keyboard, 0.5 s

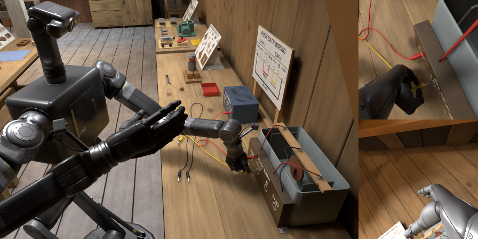R -57 318 527, 49 -9 87, 77 -43 -48, 96, tips 15 -12 123, 21 106 124, 4 106 125, -13 107 122, -28 104 102. L 254 793 798, 41 74 -53, 9 -61 -79, 2, tips 17 -34 107, 18 -56 108, 6 -45 62, -10 -43 56, -22 -42 51. Base. Camera 840, -2 55 84, 100 3 0

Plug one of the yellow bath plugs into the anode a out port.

L> d6 r1 s1 q1 x2
